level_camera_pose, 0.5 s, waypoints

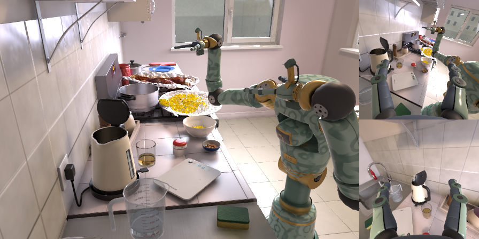R 16 154 1086, -77 7 -63, -63 4 78, 83, tips 0 -49 96, 0 49 97. L 194 167 604, -41 7 91, 89 -16 42, 83, tips 0 50 96, 0 -49 97. Camera 1531, 0 39 92, 100 1 0
R504538521423507437437504578083t500500500i500500500 L548542401459507591589484542083t500500500i500500500

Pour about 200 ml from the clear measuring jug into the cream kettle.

R504533522 L549537401
